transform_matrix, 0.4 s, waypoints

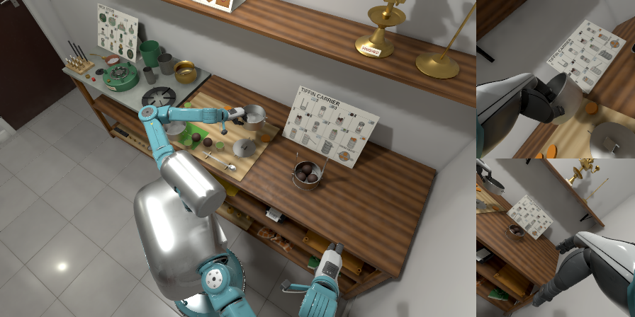R 381 -360 418, 23 13 -97, 84 48 26, 96, tips 15 -12 123, 21 106 124, 4 106 125. L 491 414 210, 34 6 -94, -93 -14 -35, 0, tips 16 -41 123, 20 -52 125, 3 -53 125. Base. Camera 95 -452 1296, 21 52 -83, 90 -44 -5
right matrix: -0.499 0.836 0.229 0.381 0.867 0.483 0.126 -0.360 -0.005 0.262 -0.965 0.418; gripper: 0.096; thumb: 0.015 -0.012 0.123; index: 0.021 0.106 0.124; middle: 0.004 0.106 0.125
left matrix: 0.154 -0.928 0.340 0.491 -0.988 -0.143 0.057 0.414 -0.004 -0.345 -0.939 0.210; gripper: 0.000; thumb: 0.016 -0.041 0.123; index: 0.020 -0.052 0.125; middle: 0.003 -0.053 0.125
base: 0.000 0.000 0.000

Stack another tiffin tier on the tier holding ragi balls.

right matrix: -0.499 0.836 0.229 0.381 0.867 0.483 0.127 -0.360 -0.004 0.262 -0.965 0.417
left matrix: 0.234 -0.913 0.334 0.549 -0.972 -0.216 0.090 0.284 -0.010 -0.346 -0.938 0.255; thumb: 0.021 -0.071 0.107; index: 0.019 -0.031 0.113; middle: 0.005 -0.042 0.119
